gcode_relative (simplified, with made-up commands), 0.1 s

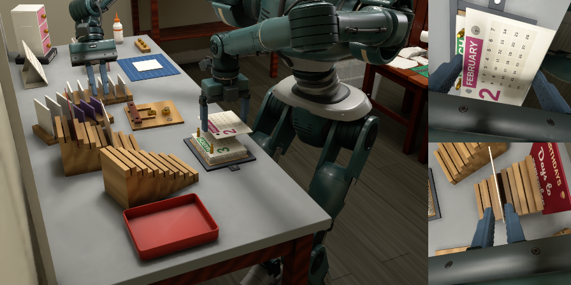R 503 -281 963, 26 51 -82, 89 -45 0, 16. L 290 -57 872, 0 0 -100, -91 40 0, 99. Base. Camera 1125 682 1464, -63 -59 -51, -68 73 0

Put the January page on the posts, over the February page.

T1 G91 G1 X2.5 Y5.3 Z-8.2
T2 G91 G1 X7.4 Y0.4 Z-2.7 A0.0 B0.0 C0.0 S93.4
